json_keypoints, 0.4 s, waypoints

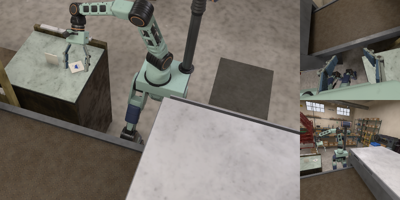R 237 -374 274, 59 12 -80, 2 -99 -13, 98. Camera 1256 268 1589, -58 -14 -80, -30 95 5
{"arm": {"points": [165.8, -388.1, 369.5, 235.3, -315.2, 281.3, 238.2, -432.7, 266.1]}}

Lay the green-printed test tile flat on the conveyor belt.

{"arm": {"points": [96.5, -470.7, 326.0, 166.7, -401.0, 235.8, 168.1, -518.9, 223.6]}}
